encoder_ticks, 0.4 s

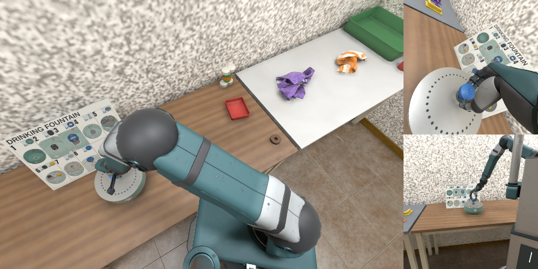R joints -77 52 102 -12 0, 180 581 142, 0 1 -100, 23 97 1, 37, tips 13 19 124, 21 71 125, 4 70 125. Torso joints 811. Base. Camera 3 180 924, 46 7 -88, 15 -99 0
1174,2645,3206,1916,2050,37,13,19,124,21,71,125,4,70,125,811,0,0,2048

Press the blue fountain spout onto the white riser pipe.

1174,2641,3212,1913,2050,44,14,14,124,21,76,125,4,74,125,810,0,0,2048
